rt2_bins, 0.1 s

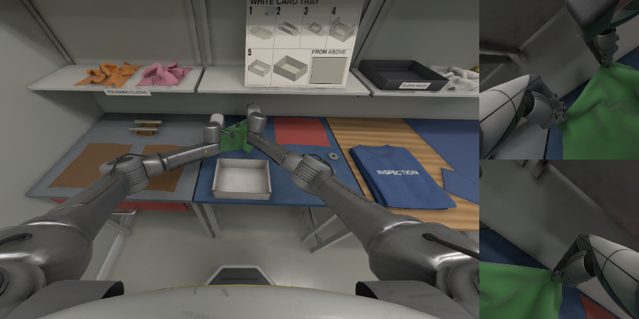R 912 -60 73, 52 0 -85, 85 1 52, 0, tips 17 42 135, 18 56 136, 7 48 68, -11 47 60. L 842 101 57, 47 0 -88, -88 0 -47, 0, tips 17 -42 135, 26 -53 135, 3 -51 136, -12 -51 131. Base. Head 0 50. Camera 134 0 630, 64 0 -77, 0 -100 0

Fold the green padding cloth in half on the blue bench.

0 127 128 127 128 128 128 255 128 128 128 128 128 128 128 128 128 128 128 128 127 128 127 128 128 128 255 128 128 128 128 128 128 128 128 128 128 128 128 128 128 128 128 128
